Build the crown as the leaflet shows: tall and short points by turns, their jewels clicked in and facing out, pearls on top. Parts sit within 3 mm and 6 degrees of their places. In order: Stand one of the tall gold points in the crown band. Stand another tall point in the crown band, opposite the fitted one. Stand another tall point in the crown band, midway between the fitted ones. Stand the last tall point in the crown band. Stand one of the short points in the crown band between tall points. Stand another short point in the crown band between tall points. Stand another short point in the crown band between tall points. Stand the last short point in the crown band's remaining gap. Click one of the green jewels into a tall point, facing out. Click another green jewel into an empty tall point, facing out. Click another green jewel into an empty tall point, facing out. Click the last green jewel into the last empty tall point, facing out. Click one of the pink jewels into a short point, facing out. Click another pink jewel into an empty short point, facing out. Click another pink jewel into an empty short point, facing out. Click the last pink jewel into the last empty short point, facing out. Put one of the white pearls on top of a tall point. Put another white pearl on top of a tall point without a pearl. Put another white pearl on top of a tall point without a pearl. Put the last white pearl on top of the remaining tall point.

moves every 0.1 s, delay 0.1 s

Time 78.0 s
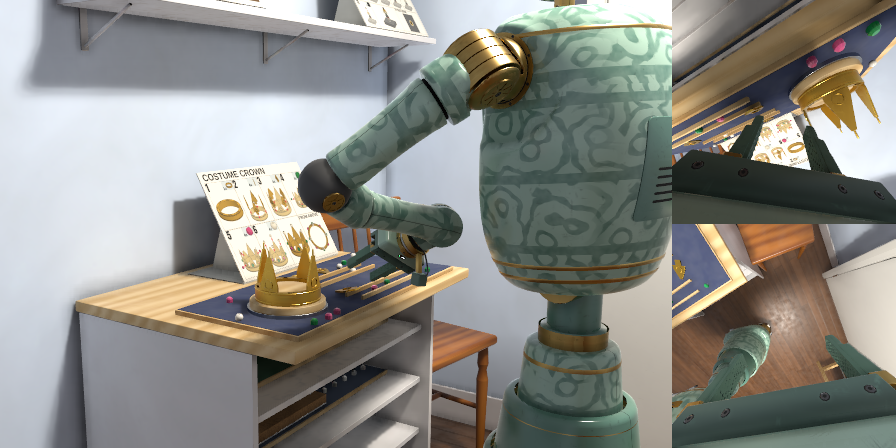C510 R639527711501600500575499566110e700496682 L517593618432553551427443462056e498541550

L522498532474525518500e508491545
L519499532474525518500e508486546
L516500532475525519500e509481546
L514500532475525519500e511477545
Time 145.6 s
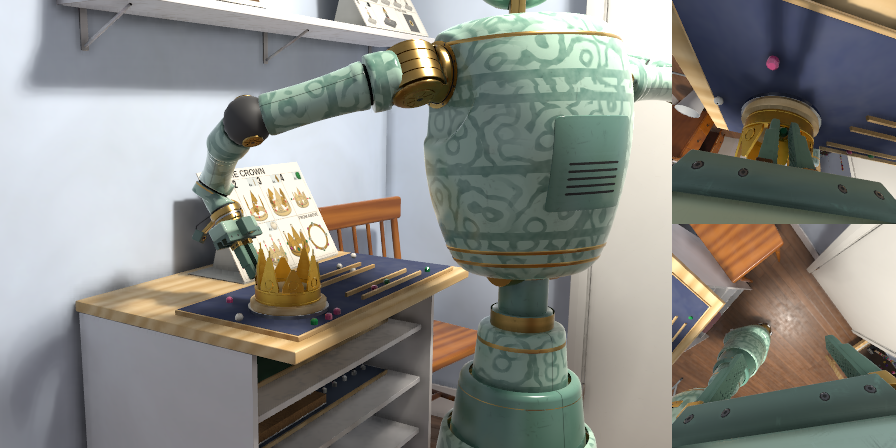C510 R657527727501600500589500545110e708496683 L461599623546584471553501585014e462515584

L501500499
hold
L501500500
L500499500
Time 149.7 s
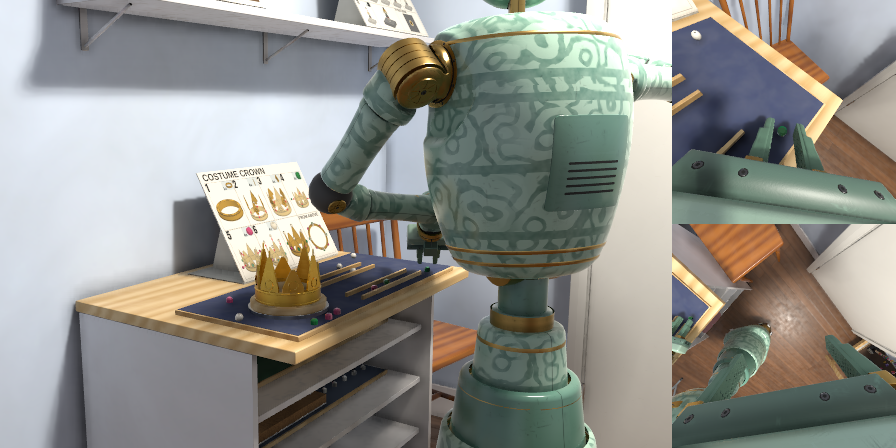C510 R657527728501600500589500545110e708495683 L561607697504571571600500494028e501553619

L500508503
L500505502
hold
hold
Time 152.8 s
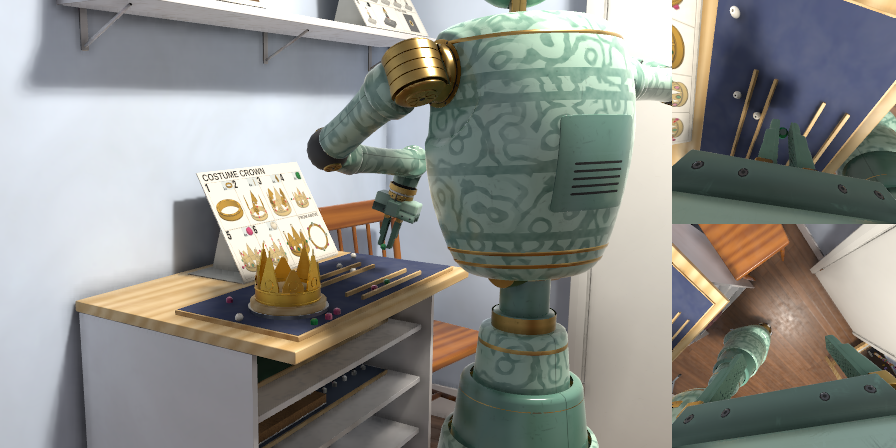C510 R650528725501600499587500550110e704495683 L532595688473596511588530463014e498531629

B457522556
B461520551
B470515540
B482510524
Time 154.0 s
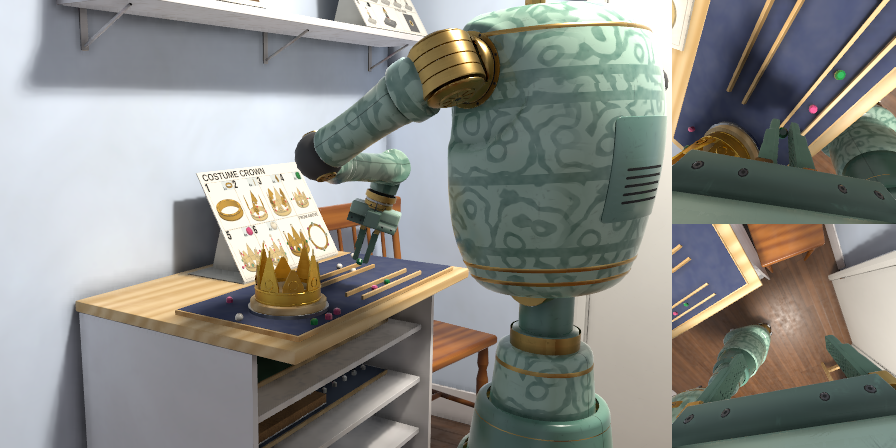C510 R624527707501600500575499567110e686495677 L516595647471595506594530482014e495531583

hold
L496497498496501501500
L491495496491503501500
L484493493483505502500
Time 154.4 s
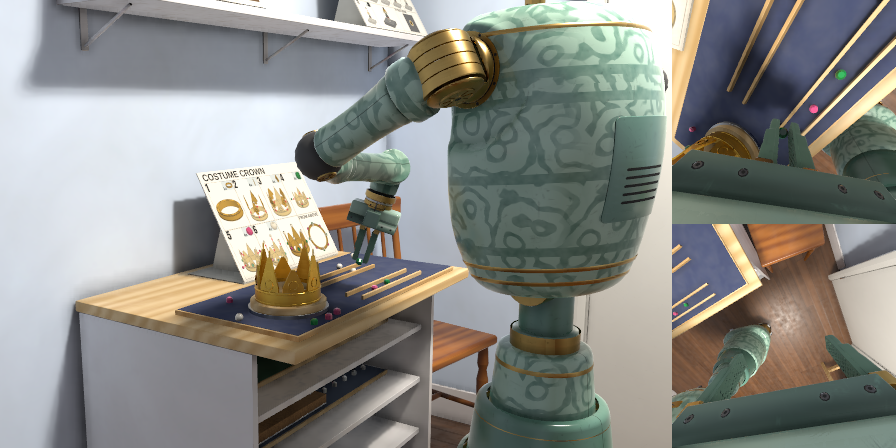C510 R624527707501600500575499567110e686495678 L515594646470595502593530480014e495530584

L478491491476507503500
L475491491472508502500
L474491491471509502500
L475492491472508501500
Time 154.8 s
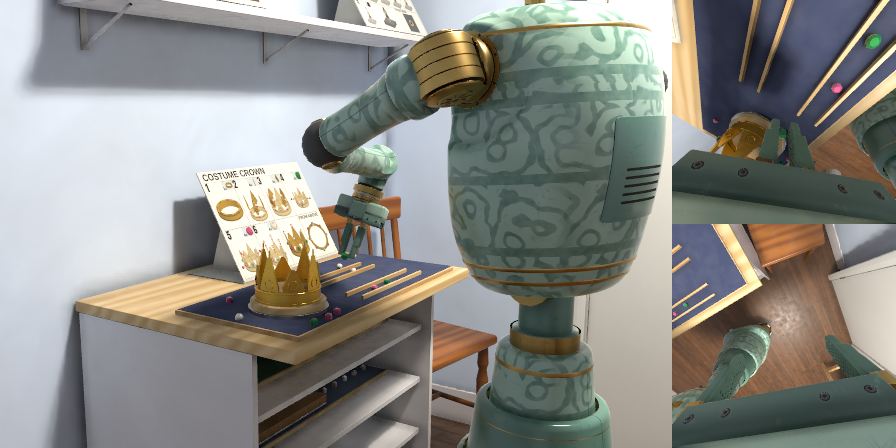C510 R624527707501600500575499567110e686495678 L507592643467591476590523463014e499525591

L476494491474507500500
L477496490478506500500
L480498489484504500500
L486501489491502500500
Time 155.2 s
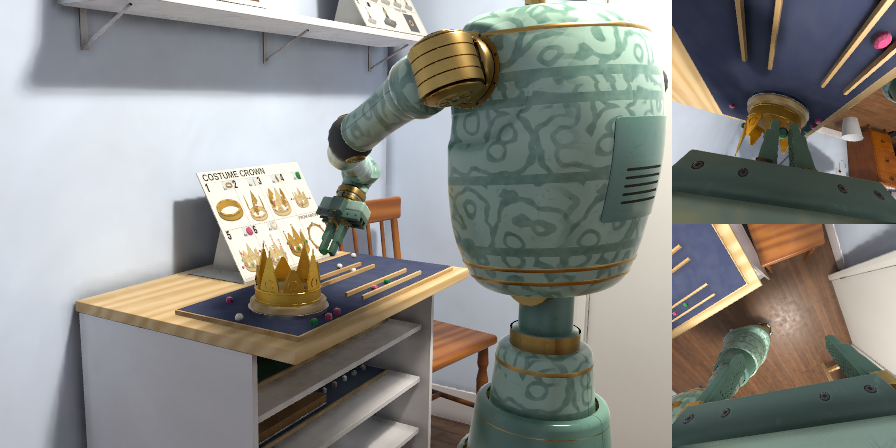C510 R624527707501600500575499567110e686495678 L496589639463575446585505448014e512524600

L492503490496501500500
L496502493499501500500
hold
hold
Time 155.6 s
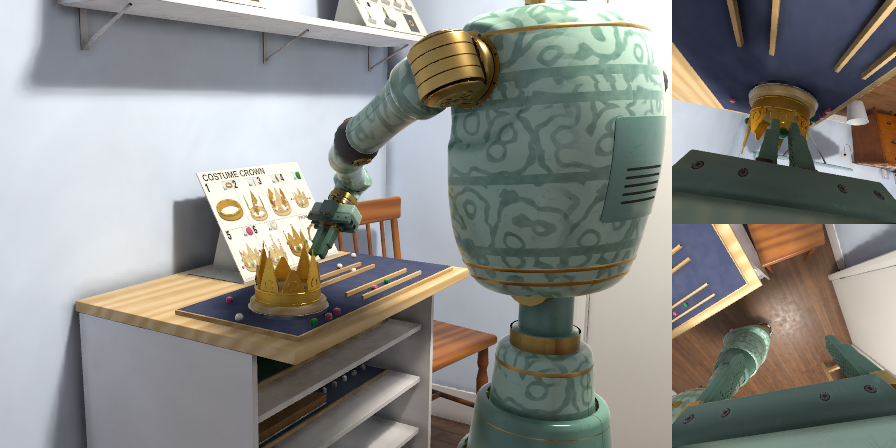C510 R624527707501600500575500567110e686495678 L492590635462571441584500446014e513525600

L500499500
hold
hold
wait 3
L500499499
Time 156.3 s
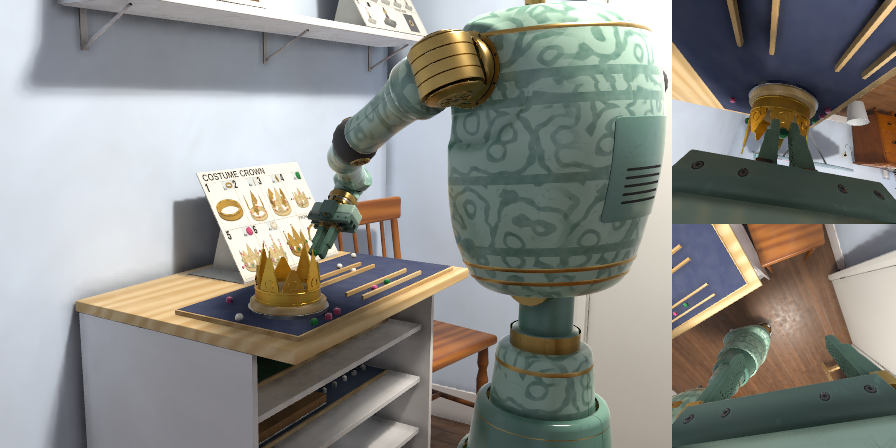C510 R624527707501600500575500567110e686495678 L492590635462571441584500446014e512525600

hold
hold
L500500499
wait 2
L500503500501500499500
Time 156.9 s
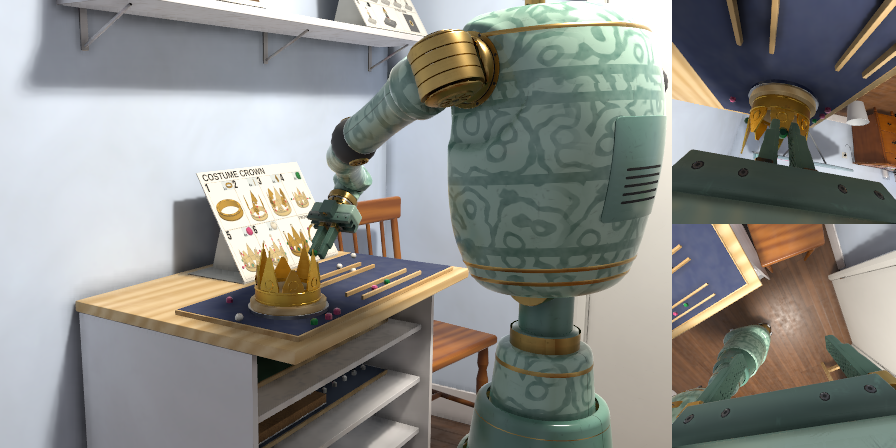C510 R624527707501600500575500567110e686495678 L491590635462571441584500446014e512525600

L499507500503499499500
L498514499504498498500
L497518498505499497500
L496516494504499498500
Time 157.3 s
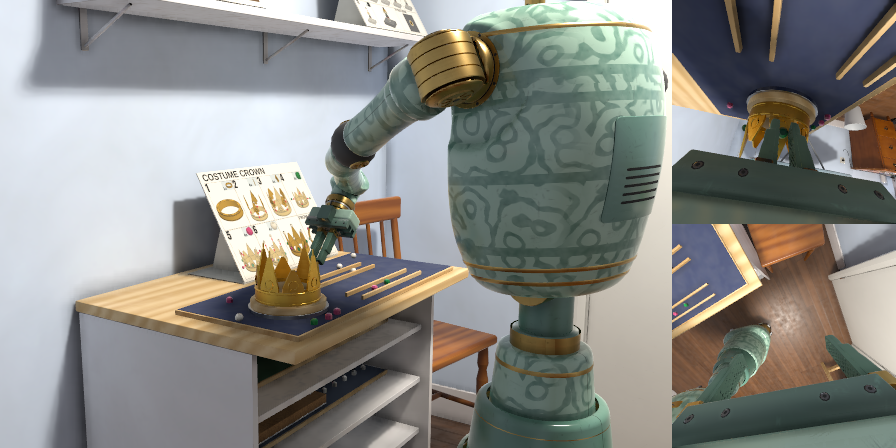C510 R624527707501600500575500567110e686495678 L491594634465574443585500447014e512526599

L494510492
L495505492
L496501492
L496500492
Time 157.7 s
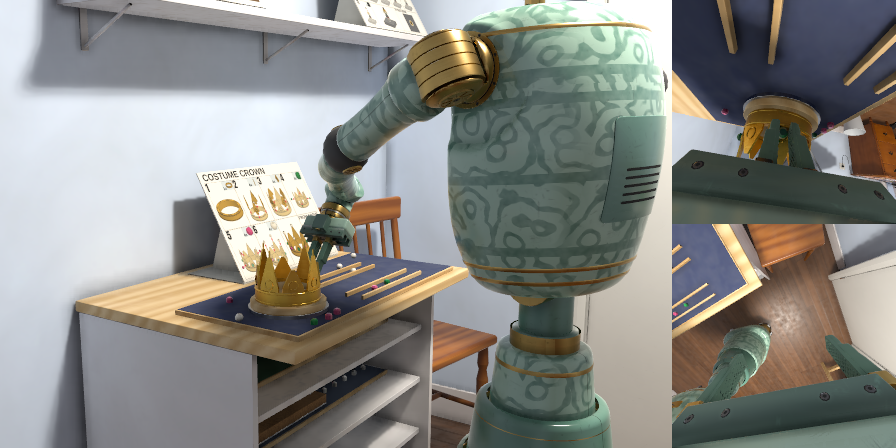C510 R624527707501600500575500567110e686495678 L489598632466576445585501448014e508529595

L495500492
L494501490
L493501489
L493502490
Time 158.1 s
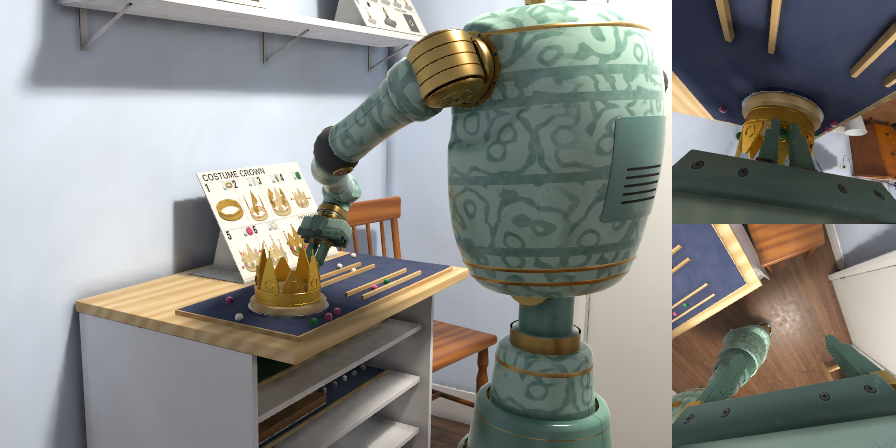C510 R625527707501600500575500566110e686495677 L487598629466577446585501447014e503529592

L494502492
hold
hold
L498501498
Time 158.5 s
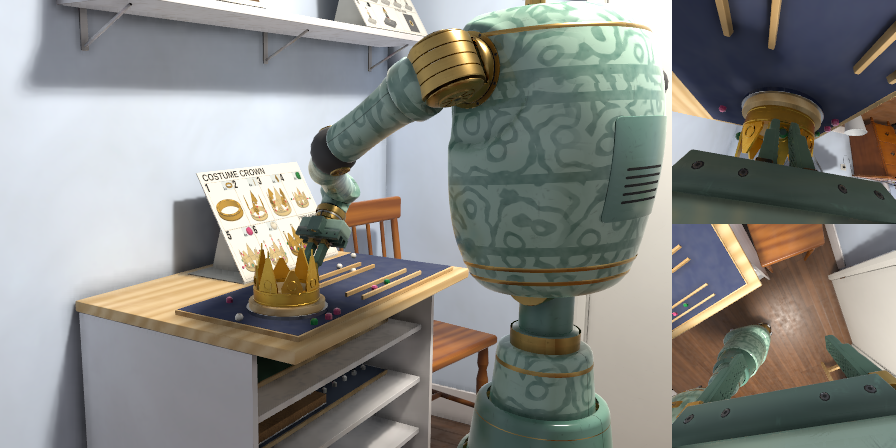C510 R625527707501600500575500567110e686495678 L486598628466577445585500447014e502529591

L500500500
L502500503
L504500506
hold
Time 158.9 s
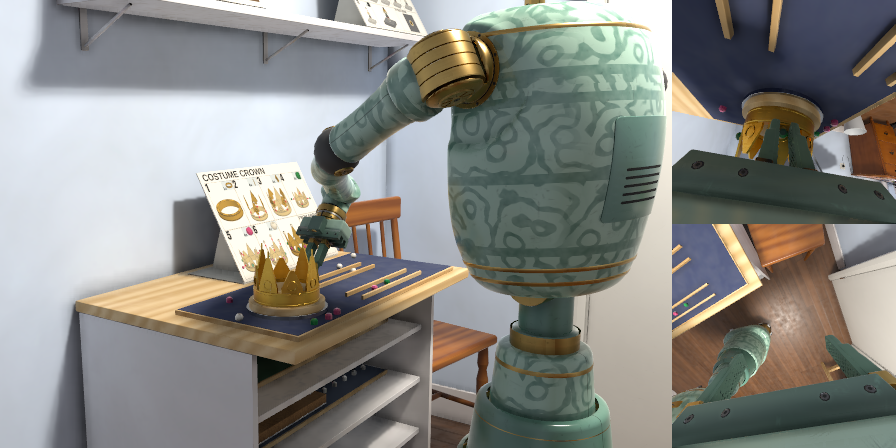C510 R624527707501600500575499567110e686495678 L487599629466576445585500448014e504529592

hold
hold
hold
L501500501
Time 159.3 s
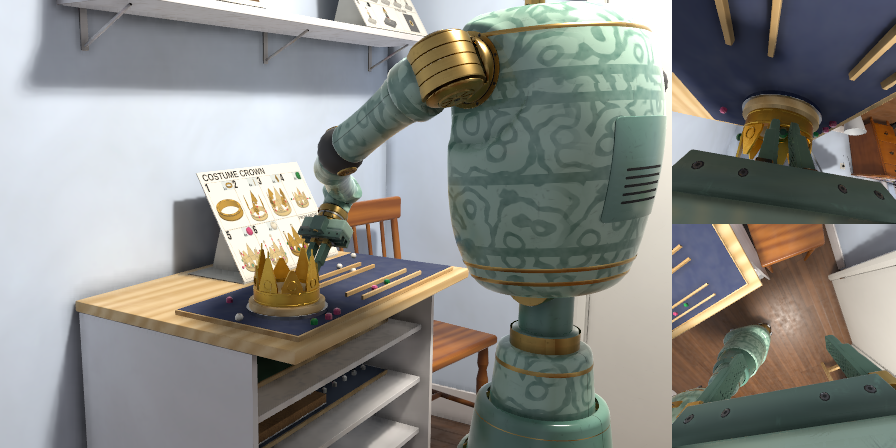C510 R624527707501600500575500567110e686495678 L487599630466576445585500448014e505529593

L502500502
hold
L500499500
hold
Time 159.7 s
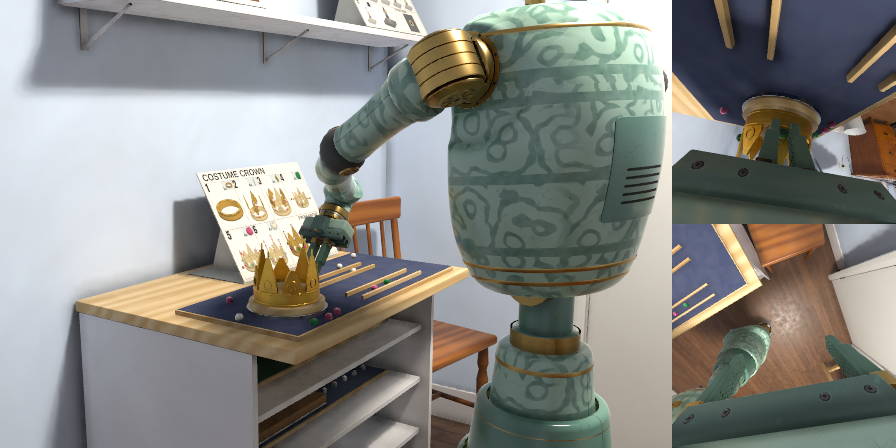C510 R624527707501600500575500567110e686495678 L488599630466576445585500448014e506529594

hold
L502499503
L504497506
L506492508
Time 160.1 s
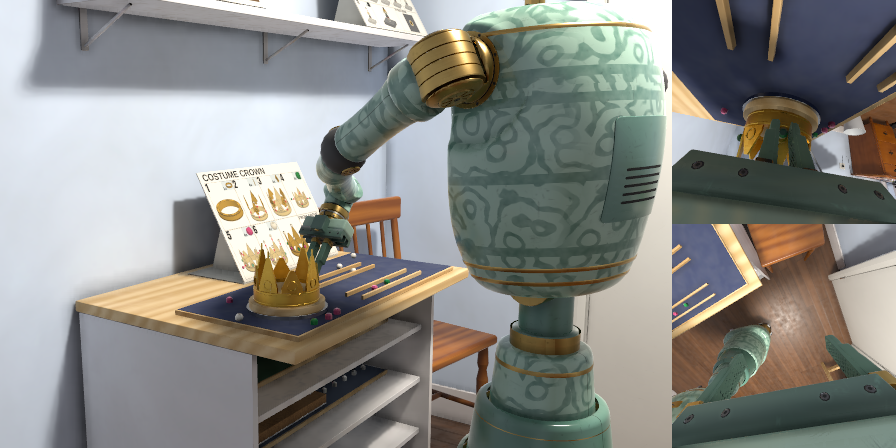C510 R624527707501600500575499567110e686495678 L488598631466576445585500448014e507529594

L506487509
L505484507
L503483504
L501486501
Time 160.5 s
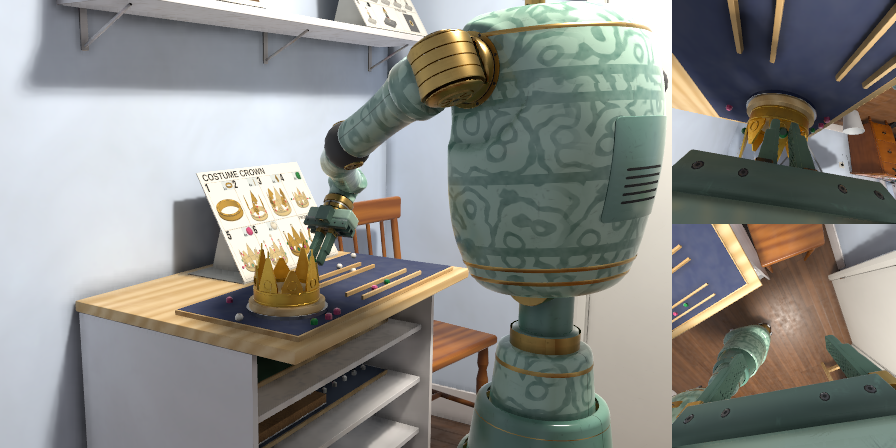C510 R625527707501600500575500567110e686495678 L491593635466576445585501448014e508527597

L501492500
L500496500
hold
hold
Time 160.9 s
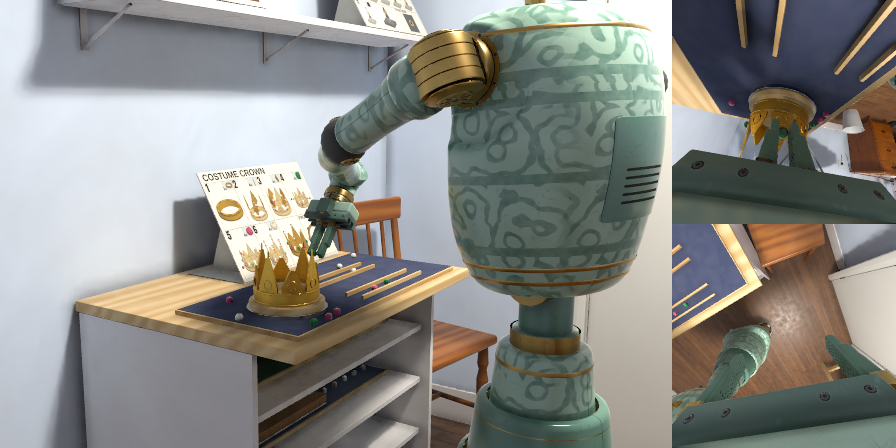C510 R624527707501600500575500567110e686495678 L491590635466576445585500448014e507525597

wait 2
L500503498
L499508497
L497514496
L496518495501500499500
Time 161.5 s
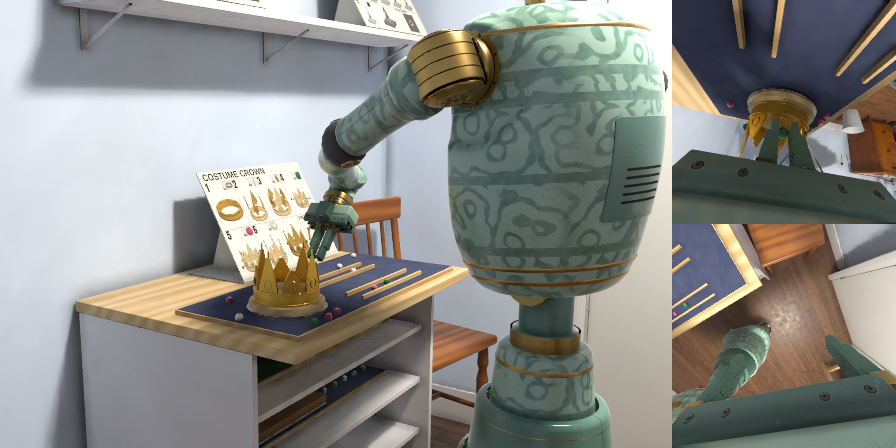C510 R624527707501600500575500567110e686495678 L490592634466576445585500448014e507526597

L496516493
L495511491
L495505491
L495501492
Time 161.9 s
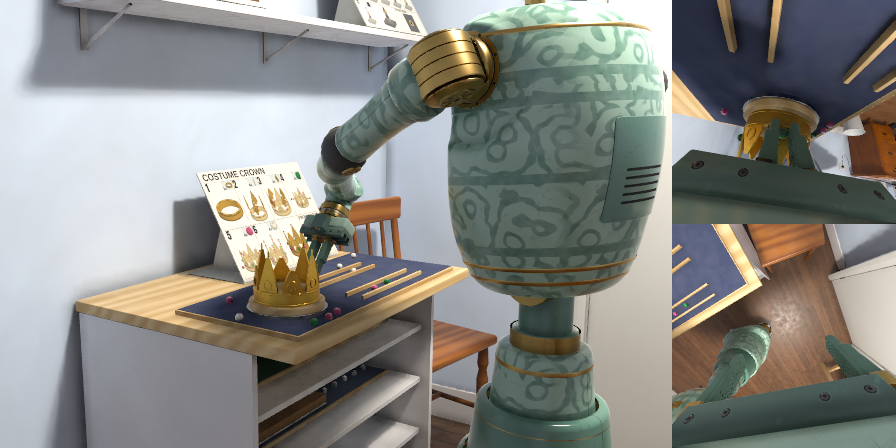C510 R624527707501600500575500567110e686495678 L488598631466577445585500448014e507529594

L496499493
L497498493
L498499495
L501501497
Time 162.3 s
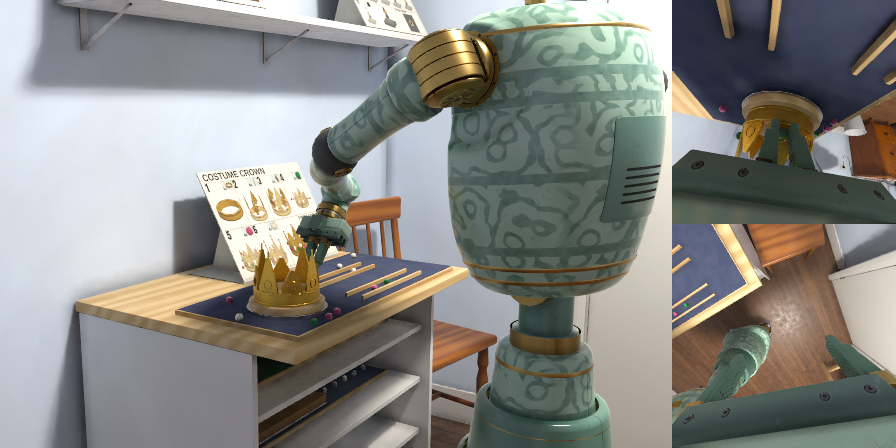C510 R624527707501600500575500567110e686495678 L487598628466577445585500448014e503530591

L501502498
L500503499
L498502500
L498501500
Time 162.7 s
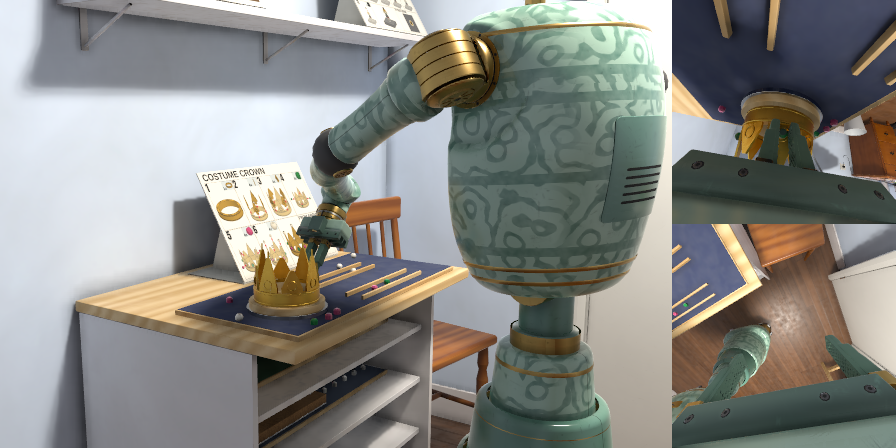C510 R625527707501600500575500567110e686495678 L487599628466576445585500448014e503530591

L497500500
L498499500500500500500
hold
L500499498
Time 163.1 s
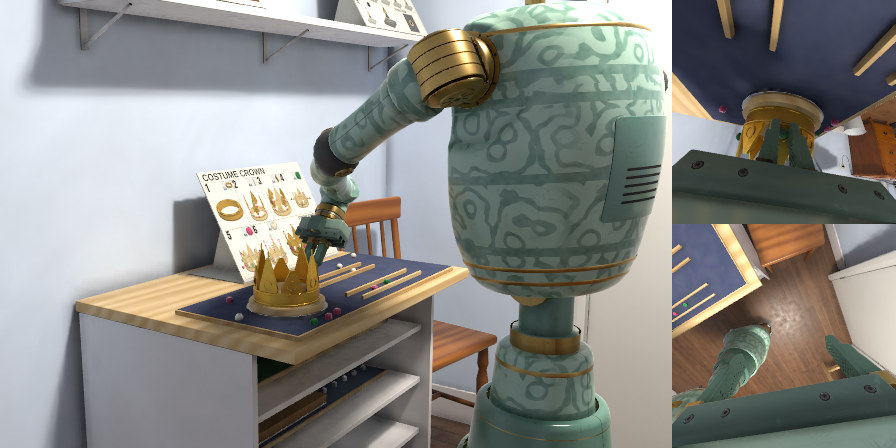C510 R624527707501600500575500567110e686495678 L486598628467576445585500448014e503530591

L497500493e491497495
L494501489
L493502489502499499500
L494501491504499497500
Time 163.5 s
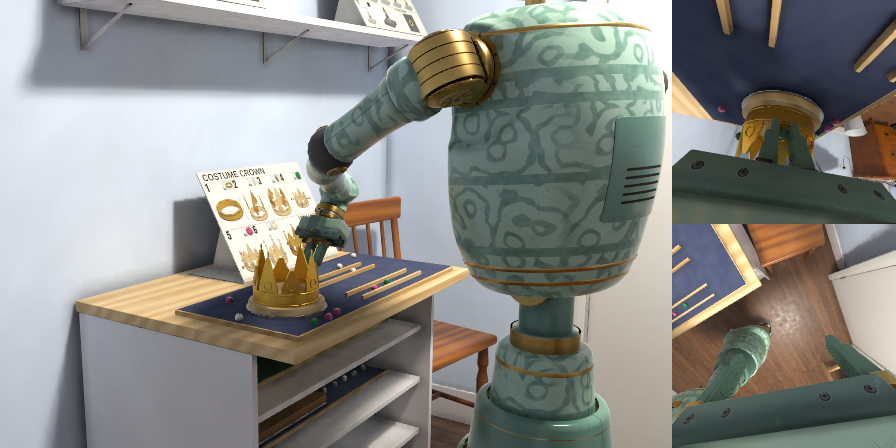C510 R625527708501600500575500566110e686495678 L486598627467578447585500448014e499529589

L496501494506500496500
L496501495504500497500
L497502495497500502500
L496503495491500506500
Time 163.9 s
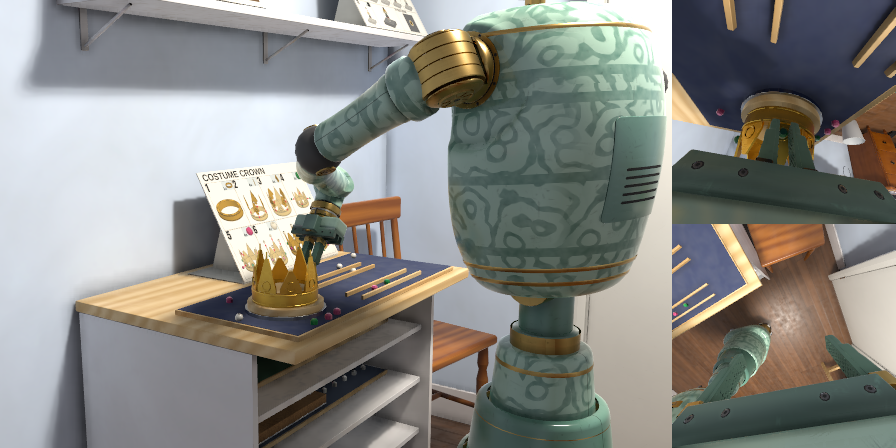C510 R625527707501600500575500567110e686495678 L485598627471583452585500448014e495529585

L496503495489500507500
L496503495490500507500
L496503495491500506500
L497503495494500504500
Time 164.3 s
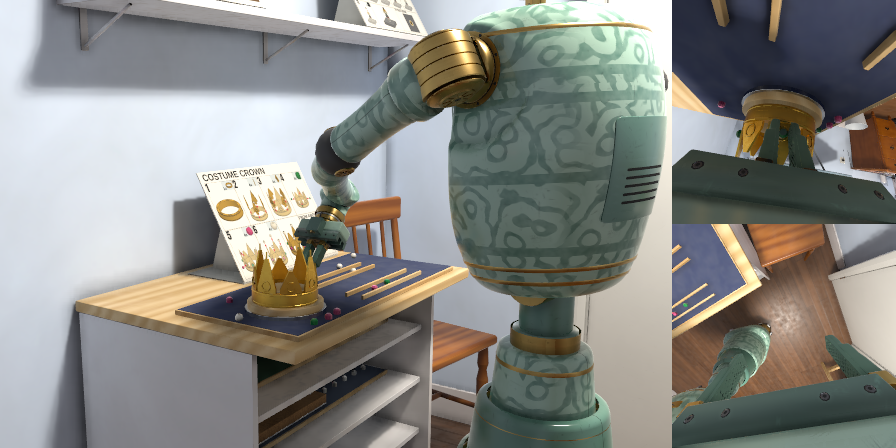C510 R625527707501600500575500567110e686495678 L485599626463570439586500448014e507530594

L497502495502500499500
L497501495509500494500
L497501495507500495500
hold
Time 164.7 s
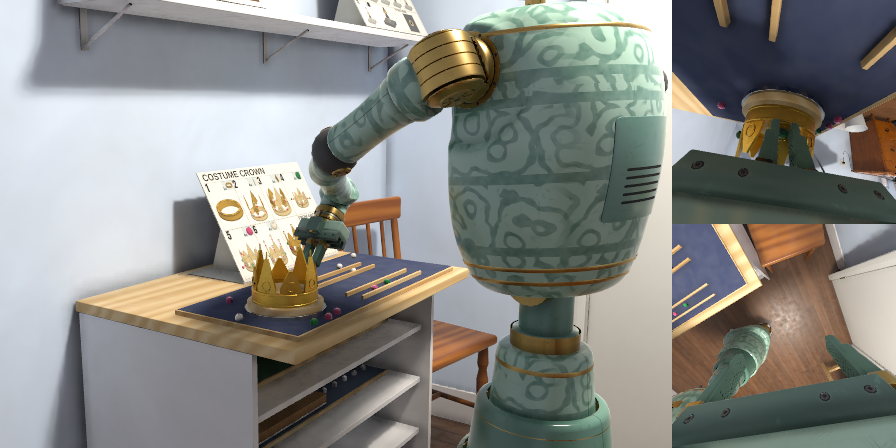C510 R624527707501600500575500567110e686496678 L485598626466576444585500448014e501529590

hold
hold
L499501497501500500500
L501500500
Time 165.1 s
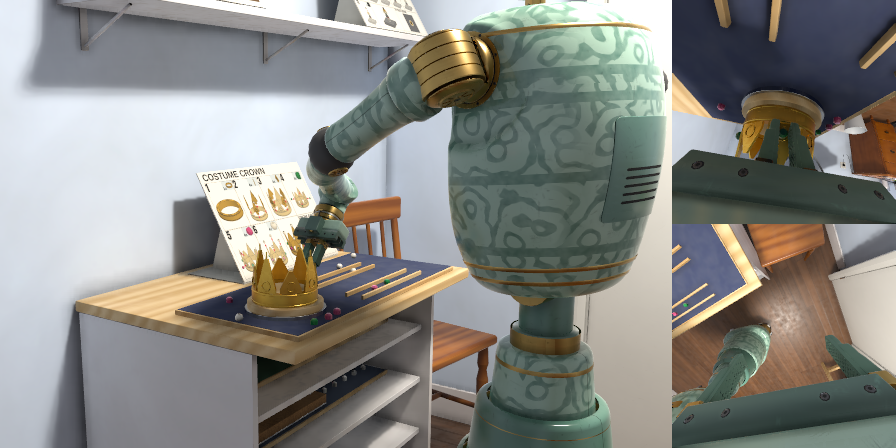C510 R625527707501600500575500567110e686496678 L485598626466576444585500448014e501529590

L503500503
L504500506
L504500505
hold
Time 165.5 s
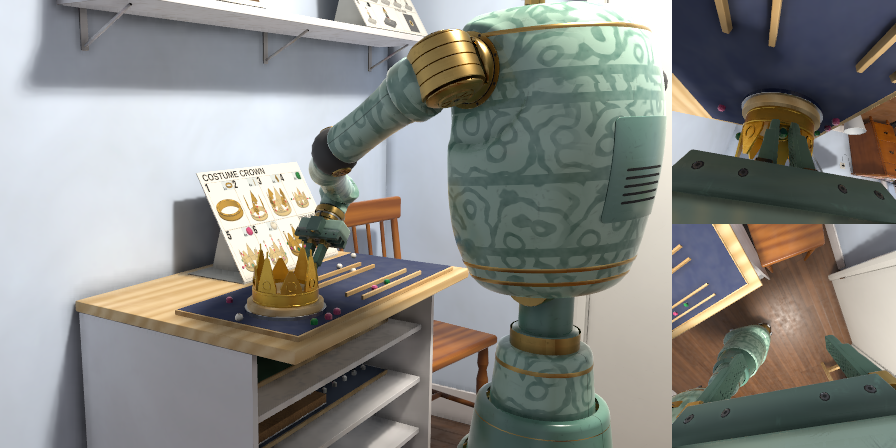C510 R624527707501600500575499567110e686495678 L486599627466576444585500448014e502529591

hold
hold
L501500500
L499500498501500499511
L499500498
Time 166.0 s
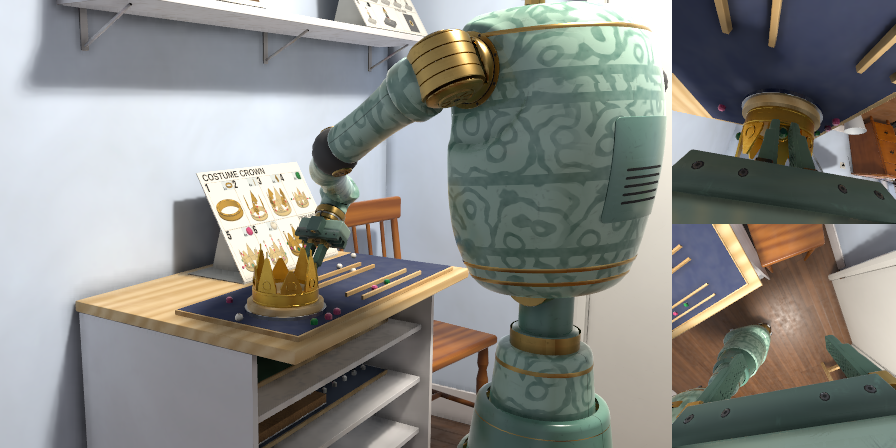C510 R624527707501600500575499567110e686495678 L486599627466576444585500448014e502530591

hold
hold
L501499500
L504494504
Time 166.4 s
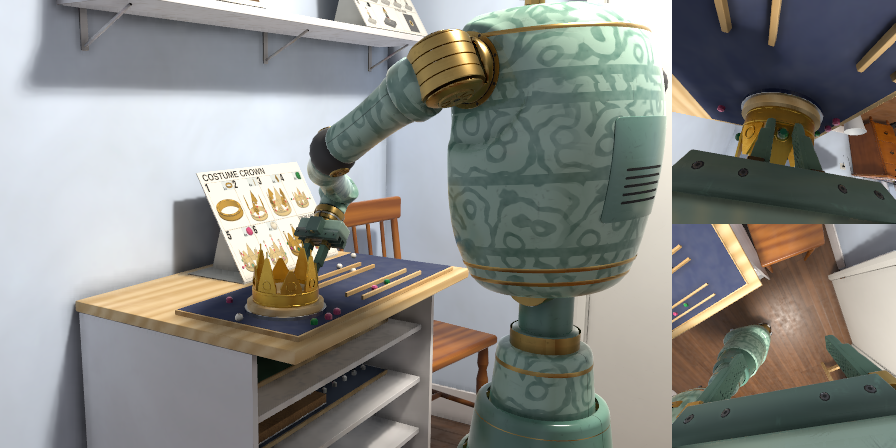C510 R625527707501600500575500567110e686495678 L486599627467576445585500448025e501530590

L508488510502499502500
L516485517508496506500
L524485522514492510503
L528490521521488513500
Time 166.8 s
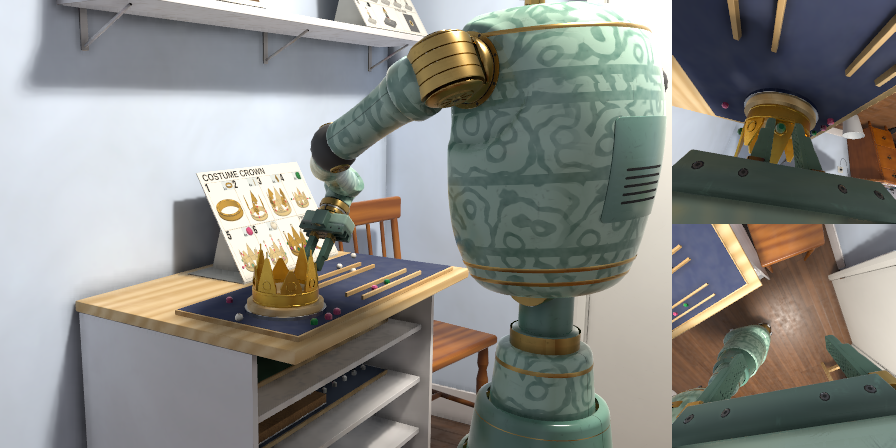C510 R624527707501600500575500567110e686496678 L490595631465578448587506450025e502527592

L529495518525485515500
L527498516527484515500
L526500516528484514500
L526501515528484512500
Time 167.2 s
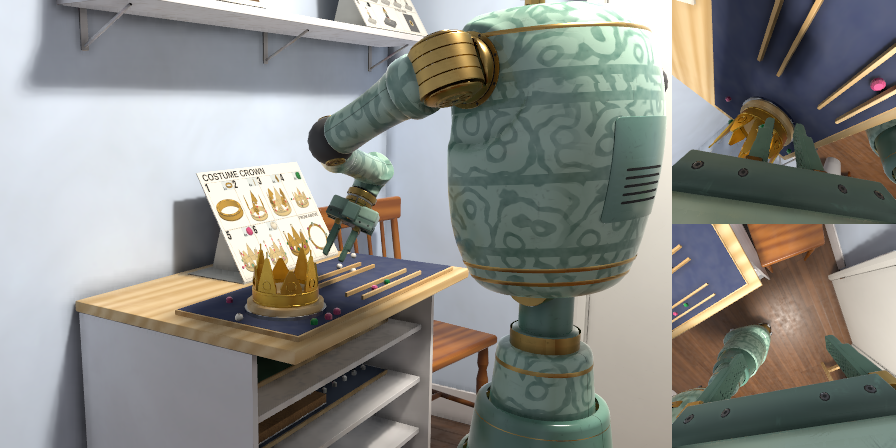C510 R624527707501600500575500567110e686495678 L502592640455584470589539477028e500524593

L525501514529484510500
L524502514530484508500
L524502514530484507500
L525503514531484506500
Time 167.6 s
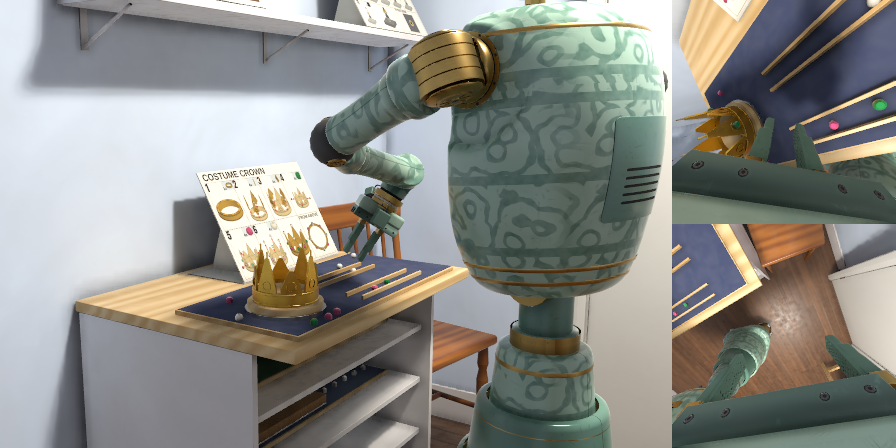C510 R624527707501600500575500567110e686496678 L513592647446584496582554520028e502525593

L525503515532484505500
L526504515532485503500
L526505515531487502500
L525506515530488500500
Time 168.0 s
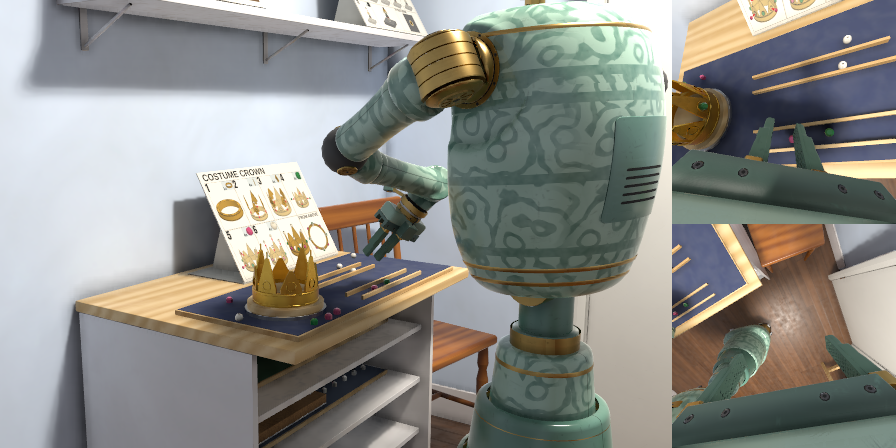C510 R624527707501600500575500567110e686496678 L526594654438574524567535566028e511532595

L523507515528490499500
L518509513523492499500
L512511511518494499500
L504511507510497500500e512504502
